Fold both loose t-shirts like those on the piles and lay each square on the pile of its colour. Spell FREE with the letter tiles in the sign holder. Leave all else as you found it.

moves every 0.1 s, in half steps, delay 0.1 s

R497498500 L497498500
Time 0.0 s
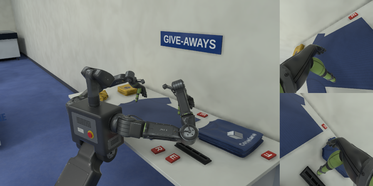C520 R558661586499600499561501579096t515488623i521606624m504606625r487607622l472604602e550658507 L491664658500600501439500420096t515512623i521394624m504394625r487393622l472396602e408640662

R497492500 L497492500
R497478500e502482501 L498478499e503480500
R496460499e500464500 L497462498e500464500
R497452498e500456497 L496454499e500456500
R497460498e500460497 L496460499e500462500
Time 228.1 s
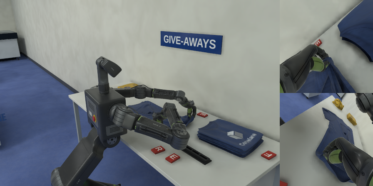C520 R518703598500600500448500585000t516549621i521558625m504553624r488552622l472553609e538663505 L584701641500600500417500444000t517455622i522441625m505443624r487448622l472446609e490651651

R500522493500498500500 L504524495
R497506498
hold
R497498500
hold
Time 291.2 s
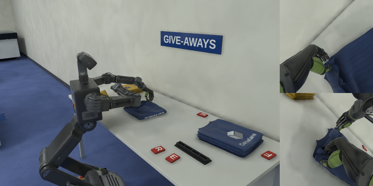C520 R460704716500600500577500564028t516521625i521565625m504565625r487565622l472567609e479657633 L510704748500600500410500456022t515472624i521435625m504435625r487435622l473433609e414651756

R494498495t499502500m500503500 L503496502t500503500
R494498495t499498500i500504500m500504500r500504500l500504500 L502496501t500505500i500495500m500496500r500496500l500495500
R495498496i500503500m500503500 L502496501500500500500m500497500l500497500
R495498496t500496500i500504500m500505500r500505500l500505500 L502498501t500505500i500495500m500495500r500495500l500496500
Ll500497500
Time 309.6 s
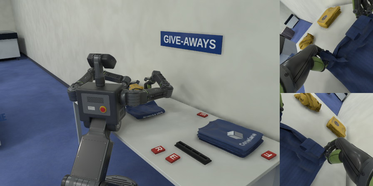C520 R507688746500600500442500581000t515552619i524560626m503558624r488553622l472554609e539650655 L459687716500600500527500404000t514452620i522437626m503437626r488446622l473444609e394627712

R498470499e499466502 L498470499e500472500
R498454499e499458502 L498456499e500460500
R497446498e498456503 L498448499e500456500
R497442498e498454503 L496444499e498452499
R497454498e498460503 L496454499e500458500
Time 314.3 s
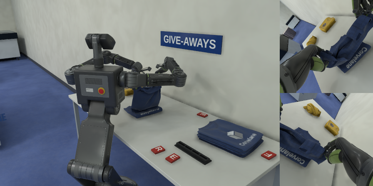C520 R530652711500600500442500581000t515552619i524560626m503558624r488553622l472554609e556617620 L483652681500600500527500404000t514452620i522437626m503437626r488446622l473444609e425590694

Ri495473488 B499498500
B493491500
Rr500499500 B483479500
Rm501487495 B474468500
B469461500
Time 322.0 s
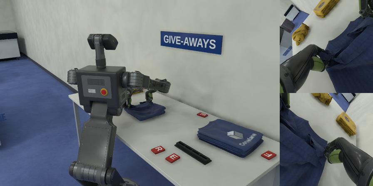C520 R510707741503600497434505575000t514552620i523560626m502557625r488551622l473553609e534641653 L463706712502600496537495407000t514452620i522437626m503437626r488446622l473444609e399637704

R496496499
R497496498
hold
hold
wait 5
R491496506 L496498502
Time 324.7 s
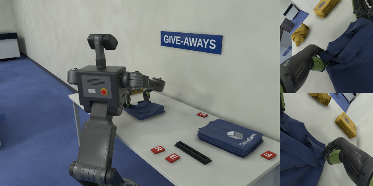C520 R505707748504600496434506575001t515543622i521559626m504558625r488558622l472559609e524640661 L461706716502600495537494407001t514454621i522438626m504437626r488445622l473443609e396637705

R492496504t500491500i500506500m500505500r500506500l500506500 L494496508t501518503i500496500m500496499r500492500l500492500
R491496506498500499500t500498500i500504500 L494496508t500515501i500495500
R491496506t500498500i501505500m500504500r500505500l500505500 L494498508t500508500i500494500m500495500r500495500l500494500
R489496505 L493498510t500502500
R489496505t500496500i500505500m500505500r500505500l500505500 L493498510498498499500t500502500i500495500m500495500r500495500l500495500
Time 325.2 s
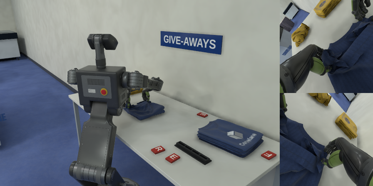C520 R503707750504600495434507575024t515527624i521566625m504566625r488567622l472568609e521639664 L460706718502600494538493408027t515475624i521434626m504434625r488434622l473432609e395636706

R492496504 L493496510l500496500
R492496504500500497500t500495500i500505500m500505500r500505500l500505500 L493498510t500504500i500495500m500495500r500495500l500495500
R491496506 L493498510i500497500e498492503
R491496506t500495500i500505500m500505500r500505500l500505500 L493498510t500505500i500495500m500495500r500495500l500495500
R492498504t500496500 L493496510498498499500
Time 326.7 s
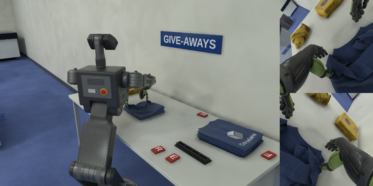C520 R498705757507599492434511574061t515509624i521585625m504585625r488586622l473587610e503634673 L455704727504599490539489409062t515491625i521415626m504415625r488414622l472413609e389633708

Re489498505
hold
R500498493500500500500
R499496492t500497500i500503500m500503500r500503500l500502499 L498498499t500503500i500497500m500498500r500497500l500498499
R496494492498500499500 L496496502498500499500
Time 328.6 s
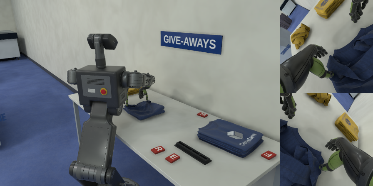C520 R498705756508599491434512574070t515504624i521590625m504590625r488590622l473590609e501633674 L455703728505599489539488409071t515496625i521411626m504410625r487410622l473411609e388633708

R506502482t500496500i500504500m500504500r500504500l499505498 L504506488498500499500t500504500i500496500m500496500r500496500l499494498
R502504484498500499500 L503508490
R499506487 L502508494498498499500
R499510492 L500512497
R499516494 L498514499
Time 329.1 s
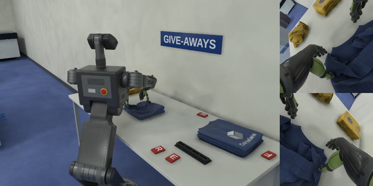C520 R499707754509599490434514574080t514500624i521594625m504594625r488595622l472596607e509636670 L456706726506599487540486409080t514501625i521406626m504406625r487405622l472405607e389635707

R497516498 L497516500
R495516496e433484523 L497514500
R495508494e452486514
Re482494504 Lt501500500
Rt501500500
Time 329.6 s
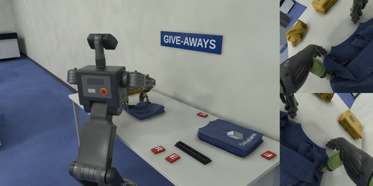C520 R499711754509599490434513574080t514499624i521594625m504594625r488595622l472596607e498635674 L456709726506599487540486409080t514501625i521406626m504406625r487405622l472405607e390637706

hold
hold
hold
R500494493
hold
Lt500500499
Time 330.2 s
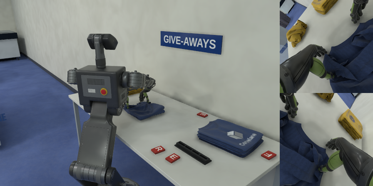C520 R499711754509599490434514574080t515499624i521594625m504594625r488595622l472596607e498634674 L456709726506599487540486409080t515501625i521406626m504406625r487405622l472405607e390637706

hold
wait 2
R500498493t501501500 L498502499
R499500492e518516493 L498504499t500499501
R499500492e519516491
hold
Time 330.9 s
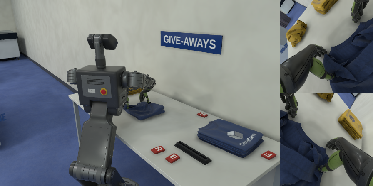C520 R499711754509599490434514574079t515500624i521594625m504594625r488595622l472596607e499635673 L456710726506599487540486409081t515501624i521406626m504406625r487405622l472405607e390637706

L500500497
hold
L500500497
Rt500499500
R498498493
hold
Lt501500500
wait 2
R498500493 L500502497
R499502492
R499504492 Lm500500501
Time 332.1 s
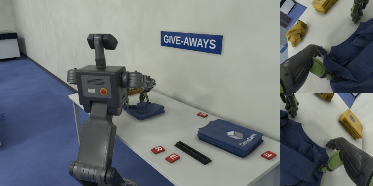C520 R499711754509599490434513574080t515499624i521594625m504594625r488595622l472596607e500636673 L456710726506599488540486409080t515501624i521406626m504406625r487405622l472405607e390637706

hold
R499502492498500499500 Lt500499500
hold
Rt501501500
Ri500499500m500500501r500496500l501498501 Lr500503500l500502501
Rt500507501i500496501m500498501r500493500l501494502 Lt500493501i500502500m500502500r500505500l500504502
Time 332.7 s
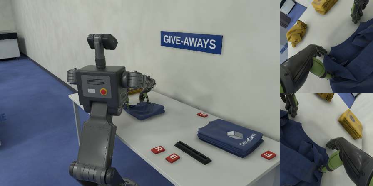C520 R499711754509599490434513574080t515499624i521594625m504594625r488595622l472596607e500636673 L456710726505599488540487409080t515500624i521406626m504406625r487405622l472405607e390637706

R502502491t501513501i499492501m500496500e492496504 L501504496497500498500t500483501i499507501m500504500
R503502490t501524500i499488501m500493500l500496501e497500500 L500504493t501470498i499514500m500509499
R503502490497500498500t501527498i500487500m500491500r500498500e509506494 L502502491496500499500t502468496i499516500m500511500r500502500l500501501
R501502488t503539491i500480497m500486499r500496500l500496501e516514492 Lt502470492i500520498m500514499r500508500l500507501
Ri500483497m500488499r500493500l499496500e517514490 L501502496t499521500i501495499m500500501r500503500l500502500
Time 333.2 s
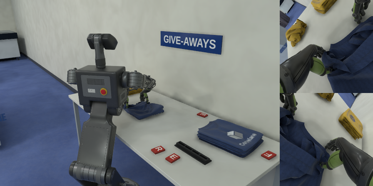C520 R499711753510599489434515574052t515518625i521582626m504587625r488588622l473589609e500636673 L456710725506599486540485410043t516474624i520419626m504414625r487410622l472409608e390637706

R499502492t501511496i500494498m500494499r500496500l500496500 L501502496498500499500t498534502i501488499l500497499
R502502491498500499500t499486503i500505500m500500501r500497500l500497500 L500500493497500498500t498531502i501492500m500501500r500504500l499501499
R500500490t498471505i500513501m500506501r500502500l500501500 Lt500519499i500495500m500498500r500502500l500500499
R500500490t498475505i500508502m500502501r500498500l500498500 L499502494t500502500i500501500m500501500r500503500l500500499
R503502490t499478502i500506501m500502500r500500499l500499500 L500502493497502500500t501495500i500502500
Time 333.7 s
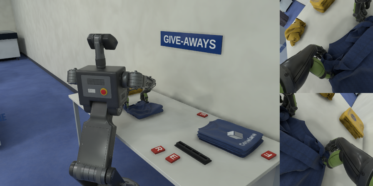C520 R500712752511599488434516574035t516528622i521576625m504579625r488582622l472584609e504638671 L456710724507599485540483410067t514499624i522416625m504418625r488417622l473417611e390637706

R504502491498500499500i500501500m500499500r500497500l500498500 L502502491496502499500t500487500i500504500m500503500r500503500l499497498
R503502490l500499500 L502502491t501492501i499505500r500506500l499503498
R503502490t500502500i500497500m500497500r500497500l500497500 L500502493497500498500t501476498i499515499m500508499r500507500l499506498
R505502489497502498500t501518498i500492499m500497499r500495500l500495500 L500502493496500499500t503460491i499524496m500514497r500507500l499507498
Rt503536493i500483497m500492498 L502502494496500499500t504455484i499527493m500517496r500507500l499506499
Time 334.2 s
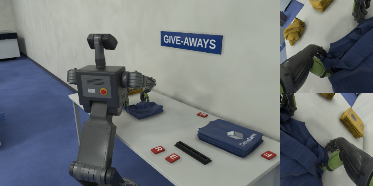C520 R500712752511599488434516573057t515508624i521581625m504579625r488579622l472582609e506639670 L457710723508598483539481410048t515485624i521423625m504422625r488423622l473422610e389638706

R503502490497500498500t505548483i499474494m500487497r500495500l500495500 L502500494497500498500t503472489i500520495m500515498r500511500l500510500
R500500490t504536486i499479495m500487498r500493500l500493500 L501500496497500498500t501487495i500513497r500510500l500510500
R499500492500500497500t502516494i500487497m500490499r500491500l500491500 L499500494496500499500t501494498i500508499m500503500r500504500l500504500
R502502491498500496500t500505500i500488498r500492500l500492500 L499500494496500499500t499506502i500498501m500496501r500496500l500496500
R502500491497500498500t500498502i500492498m500498500r500497500l500497500 L502500494497500498500t498516504i500491502m500492502r500492500l500492500
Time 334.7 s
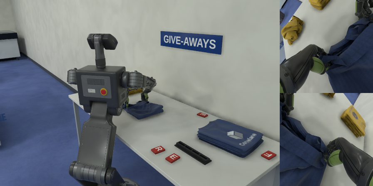C520 R502712751513598486435519573003t517548616i520565624m504566623r488569622l472571609e506639670 L457710722509598480539478411009t517461620i521438623m504437623r488436622l472434609e389638706

Rt499487505i500499500m500502501r500502500l500502500 L502502494497500498500t498514504i500492502m500495502r500496500l500496500
R503502490497500498500t498479506i500504501m500505502r500504500l500504500 L502500494496500499500t499512503i500495501
Rt498482506i500504502m500502502r500501500l500501500 L500500493496500499500t500502501r500504500l500504500
R502500491497500498500t498486504 L500502493496500499500t501493499i500502500m500501500r500506500l500506500
R503502490t499495501r500496500l500496500 L500502493496500499500t501483496i500507498m500504498
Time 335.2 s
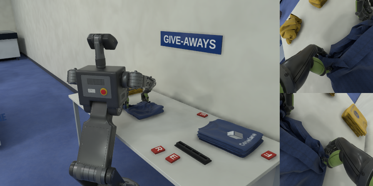C520 R502712750515598483435522573022t516530623i521565625m504568625r488568622l472570609e504638671 L458710721510597477539474411032t515477625i521430625m504430626r488431622l472429609e388638706

R501504488497500498500t501510498i500496499m500498499r500493500l500493500 L502504494494500498500t502473491i500514496m500507497
Rt502521494i500491497m500495498 Lt504466485i500518494m501510497
R503504490496500495500t503530489i500485495m500493497 L500500497497500498500t505467482i499519493m501510497r500501500l501501500
R502502491t504534483i499482493m500491497 L500500497497500498500t505469482i499519493m500510497r500502500l501502500
R499500492497500498500t504530483i499482492m501492497r500499500l500499500 L500500497495500496500t505469482i499520493m500510497r500503500l500503500
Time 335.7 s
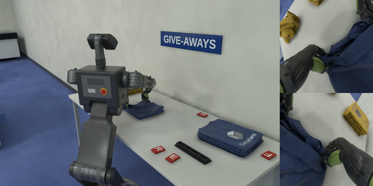C520 R503712749517597481436525572005t516541620i521560624m504562623r488561622l472563609e503637672 L458711720512596473538470413007t516459621i521438623m505436624r487436622l472434609e388639706

R500500490497500498500t504525485i499481492m501493498r500498500l500498500 L501500496i499521493m500510497l500503500
Rt504523487i500481493r500497500l500497500 L500502497497500500500m500510497r500503500l500503500
Rt504519490i501483494m500495498 Lt504472485i499519493r500503499l500503500
Rt503515493i501485495m500496499r500497500l501498500 Lt503475488i500518494r500503499
Rt502513495i500486496l501498500 Lt503474487r500503499
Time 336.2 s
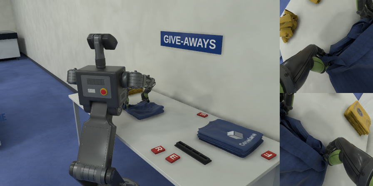C520 R503712749518596480436527572000t516547619i520561624m504559623r488558622l472560609e501636673 L458711720513595470538467413006t516459621i520438624m504438624r487439622l472439609e387639706

Rt502512495 Lm501509497l500501500
Rt502517492i499484494m500495498r500499500l500498500 Lt504468482i500521491m501511496r501503500l500501500
Rt503522489i499481493m500493498r500498500 Lt505465479i499524490m501512495l500501500
Rt504526485i499478491m500492497 Lt505465478l500501500
Rt505530481i499475489m500491496l500499500 Lt504464478m500513495
Rt505532479i498474488m501490495r500499500l500498500 Lt503463477i490520491r500502500l500501500
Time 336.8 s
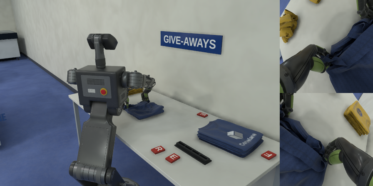C520 R503712749518596480436527572000t516546621i521560625m504557624r488555622l473557609e501636673 L458711720513595470538467413005t518460622i530442624m505438625r488442622l472441609e387639706

Rm501491496r500499500 Lt503462477m500514494l500501500
Ll500501500
R500504490t504532479i497473488m500491496r500499500 Li492522490
Ri496473488l500499500 Lm500514494r500501499l500501500
Rm501490496r500499500 Li496524489
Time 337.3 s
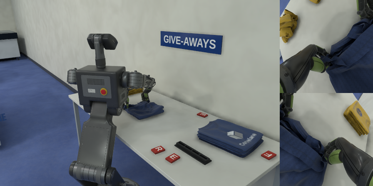C520 R503712749518596480436527572000t516549620i522560626m504555623r488553622l472555609e501636673 L458711720513595470538467413005t517459622i524440625m504438625r488444622l472442609e387639706

Rt506526482i498474487r500498500l500498500 Li503525489
Rt506522485i498478489m501492496 Lr500501500
Rm501491496
hold
Rt507521485r500499500
hold
Rl500499500
Rt507521486i498480490
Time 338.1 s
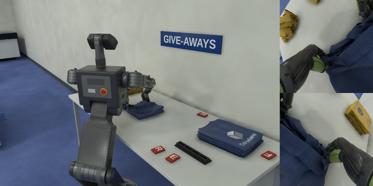C520 R503713748518596479436528572000t514558616i521552624m503553624r488550622l472553609e501636673 L459710720513595470538467413005t515459622i518439625m503439625r487445622l472443609e387639706

R498490496503500502500t505512492i498486493m501494497r500502500l500501500
R498482496505500504500t503492503i499498499m501501500r500507500l499506500
R500476493505500504500t502478507i501506501m501505501r500509500l500507500
R498474493505500504500t503475508i501508501m501507501r500509500l500508500
R496476495505500504500i500508501m501508501r500506500l500507500
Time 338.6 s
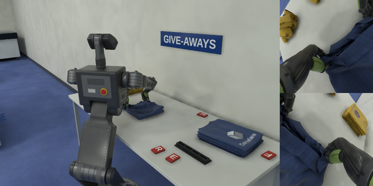C520 R503710748516597482435524573000t514555616i522554624m503554624r488558622l472558609e509639669 L459710720513595470538467413005t515459622i518439625m503439625r487445622l472443609e387639706

R496478495504500505500t501475508i500509501m500509502r500505500l500507500 L497502498
R498482496504500505500m500506501r500504500
R501486496t500492500i500505500m500505500r500505500l501505500
R500490497502500501500t500495500i500504500m500504500l501504500
R500490497503500502500t500495500i500505500m500504500r500504500l500505500
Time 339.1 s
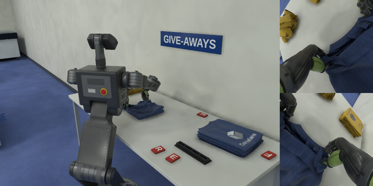C520 R503705748513598485435520573022t515529624i521565625m504566625r488566622l473568609e516640666 L459710720513595470538467413005t515459622i518439625m503439625r487445622l472443609e387639706

R500488497t500496500i500504500m500504500r500504500l500504500
R501490496503500502500t500494500i500505500m500505500r500506500l500505500
R501490496m500504500r500504500l500504500
R501490496502500501500t500494500i500505500m500505500r500505500l500505500
R501490496503500502500
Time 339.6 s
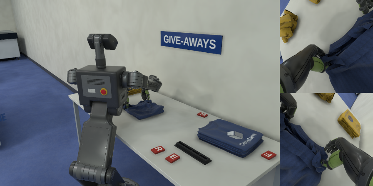C520 R503704748511599488434517574036t515521624i521572625m504572625r488573622l473575609e518641664 L459710720513595470538467413005t515459622i518439625m503439625r487445622l472443609e387639706

R501492496t500495500i500505500m500505500r500505500l500505500
R502492497503500502500
R500492497t500495500i499505500m500505500r500505500l500505500
R501492496502500501500
R501494496503500502500t500495500i500505500m500505500r500505500l500505500
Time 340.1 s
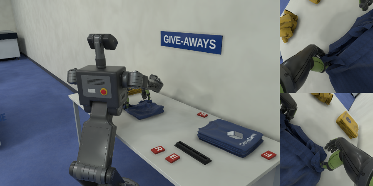C520 R503702748509599490434514574050t515515624i521579625m504580625r488580622l472582609e521641662 L459710720513595470538467413005t515459622i518439625m503439625r487445622l472443609e387639706

R501494496t500496500
R501494496502500504500t500495500i500505500m500504500r500504500l500504500e504494501
Rt500496500m500504500r500504500l501501500
R501494498502500501500t500495500i500504500m500504500r500504500l500503500
R500496497503500502500t500496500i500504500m500504500r500504500l500502500
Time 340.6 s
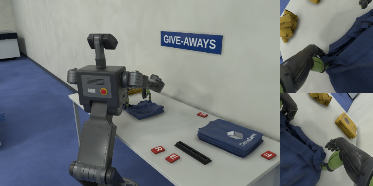C520 R504701748507599492434511574063t515508624i521586625m504586625r488587622l473588609e523641661 L459710720513595470538467413005t515459622i518439625m503439625r487445622l472443609e387639706

R500494497l500502500
Rl500502499
hold
hold
Rl500499500
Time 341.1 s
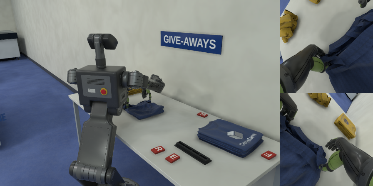C520 R504701748506600493434509574069t514505624i521589625m504589625r488590622l472592608e524641661 L459710720513595470538467413005t515459622i518439625m503439625r487445622l472443609e387639706

hold
R498498499l501498501
hold
R497498500l500500501
Rl500502500
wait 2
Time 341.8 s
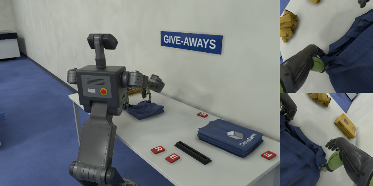C520 R504701748506600493434509574069t514505624i521589625m504589625r488590622l473590609e523641661 L459710720513595470538467413005t515459622i518439625m503439625r487445622l472443609e387639706

R494502501502500501500
R489508505503500502500
R484514508503500502500l500499500
R483516510503500502500
R484516508503500502500l500499501
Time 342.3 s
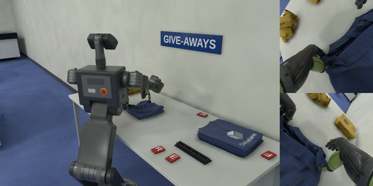C520 R502703750504600495434507574069t514505624i521589625m504589625r488590622l473591608e521642662 L459710720513595470538467413005t515459622i518439625m503439625r487445622l472443609e387639706

R490516503503500502500l500499501
R494516501
R498516499l500501500
R498516499
R498516496
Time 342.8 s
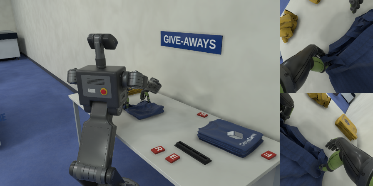C520 R500708751502600496433504575069t514505624i521589625m504589625r488590622l473590609e517644663 L459710720513595470538467413005t515459622i518439625m503439625r487445622l472443609e387639706

R498514496
R500510497
Rt501499500
Rt501500501
R498502496t501500501
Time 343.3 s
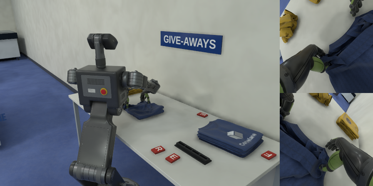C520 R500711751503600496433504574070t514504624i521589625m504589625r488590622l473590609e514644664 L459710720513595470538467413005t515459622i518439625m503439625r487445622l472443609e387639706

hold
hold
R500504497497500498500
R498506496496500495500
R498506496496500495500t501501500
